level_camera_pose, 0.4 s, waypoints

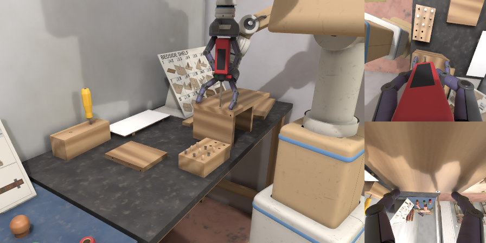R 110 283 926, -40 75 -53, 80 0 -60, 110, tips 0 -62 146, 0 65 146. L 127 160 901, 0 100 -1, -91 0 42, 34, tips 0 26 144, 0 -25 145. Base. Camera 430, 0 36 93, 100 0 0
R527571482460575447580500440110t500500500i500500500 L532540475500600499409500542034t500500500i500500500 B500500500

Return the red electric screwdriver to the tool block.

R529565483460575447580500440108t500499500i500498501 L532533475500600499409500542019t500456473i500559454
